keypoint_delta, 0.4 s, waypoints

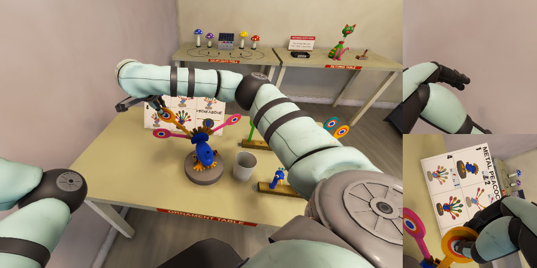R -136 320 459, 30 95 9, -25 -1 97, 1, tips 13 31 104, 18 45 105, 4 45 105. L -590 85 71, -69 20 69, 67 -17 72, 81, tips 13 10 103, 18 -89 104, 3 -89 105. Base. Head -28 43. Camera 655, 0 68 73, 100 0 0

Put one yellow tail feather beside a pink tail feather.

R461509511512495511513496502t501512495i499492497m501495498 L499501499499499501499499501 B500500500
